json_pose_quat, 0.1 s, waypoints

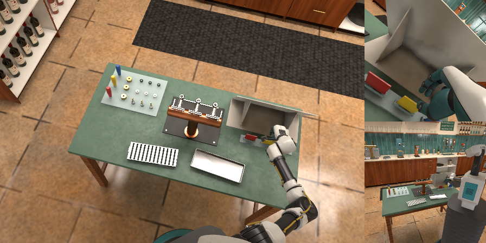R 407 -676 108, 8 -6 -99, 79 -60 10, 16, tips 15 32 124, 23 62 126, 6 62 125, -10 40 66, -21 39 59. Base. Camera 63 122 1552, 38 -24 -89, -43 -90 6
{"arm": {"position": [0.407, -0.676, 0.108], "rotation": [0.046, 0.895, 0.442, 0.023], "gripper": 0.016, "thumb": [0.015, 0.032, 0.124], "index": [0.023, 0.062, 0.126], "middle": [0.006, 0.062, 0.125], "ring": [-0.010, 0.040, 0.066], "little": [-0.021, 0.039, 0.059]}, "base": [0.000, 0.000, 0.000]}

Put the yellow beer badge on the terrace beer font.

{"arm": {"position": [0.405, -0.678, 0.089], "rotation": [0.048, 0.900, 0.434, 0.022], "index": [0.024, 0.062, 0.125], "little": [-0.021, 0.039, 0.058]}}
